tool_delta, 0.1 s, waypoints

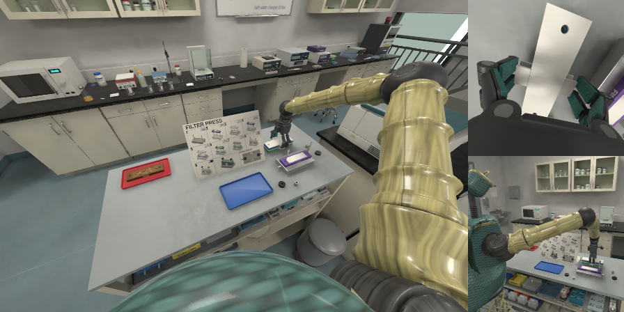R 290 635 790, 0 100 -1, 43 -1 -90, 99. Base. Head -14 44. Camera 687, 0 70 72, 100 0 0

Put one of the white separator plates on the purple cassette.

R501510449500500500490 B500500500 E503500
